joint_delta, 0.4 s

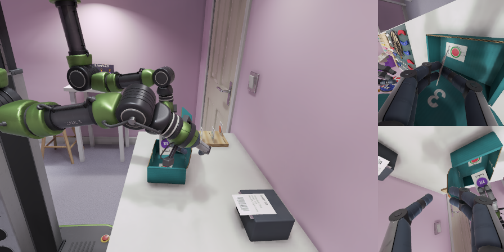R joints 11 -9 112 22 -50 -148, 541 -182 1009, 37 61 -70, -86 52 0, 32, tips 0 -25 146, 12 24 147, -12 24 147. L joints -15 0 102 0 -95 -80, 469 23 949, 3 -66 -75, 15 74 -65, 0, tips 0 8 145, 12 -8 146, -12 -9 146. Torso joints 757. Base. Camera 455 -700 1304, 12 91 -39, 99 -10 7

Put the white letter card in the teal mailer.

R500500500501500500501t500500500i500500500m500500500 L456514385500603549500t500492497i500507497m500506498 B500500500
